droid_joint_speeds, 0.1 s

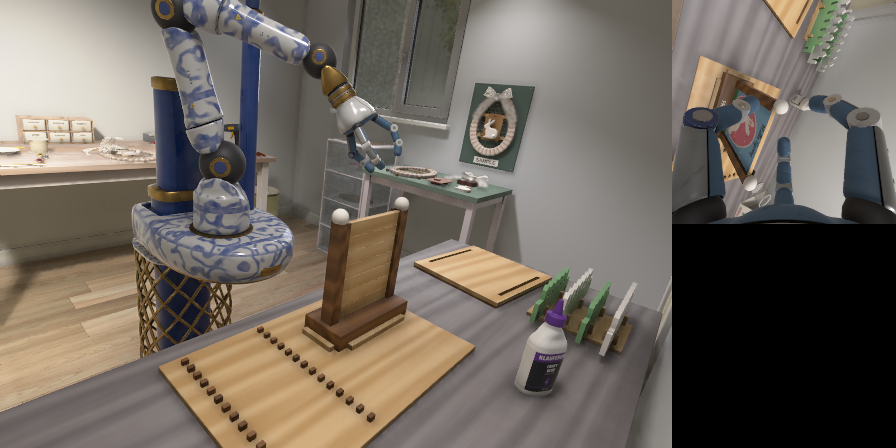R joints -53 -23 -17 131 -16 32 45, 392 200 1153, 54 35 -77, 83 -10 54, 64, tips 0 -40 146, 35 20 146, -35 20 146. Torso joints 530. Base. Camera 908 -501 1277, -64 71 -31, 71 69 11

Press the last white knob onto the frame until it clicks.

[0.36, -0.35, 0.38, 0.45, -0.25, -0.57, 0.33, 0.55, 0.000, 0.000, 0.000, 0.000, 0.000, 0.000, 0.000, 0.000, 0.000, -0.001, 0.000, 0.000, 0.00]
